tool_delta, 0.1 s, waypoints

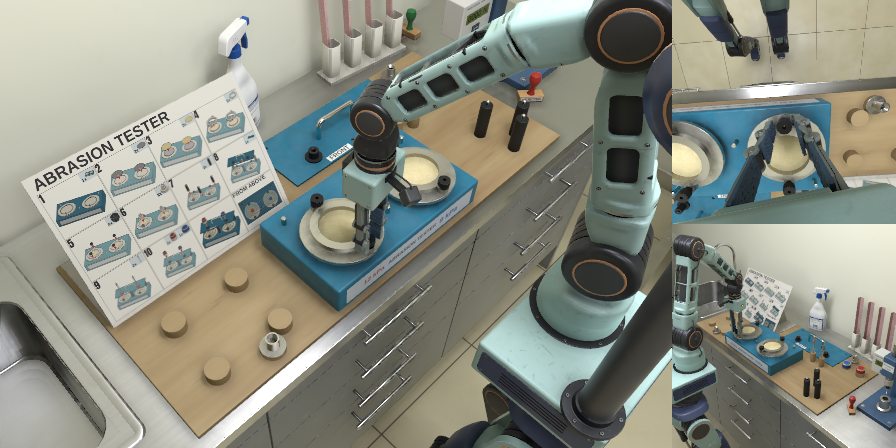R 69 861 703, 1 100 -1, -57 0 -82, 33. Base. Camera 1002, 1 76 65, 100 -1 0

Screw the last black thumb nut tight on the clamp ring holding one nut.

R499500500500500496499 B500500500
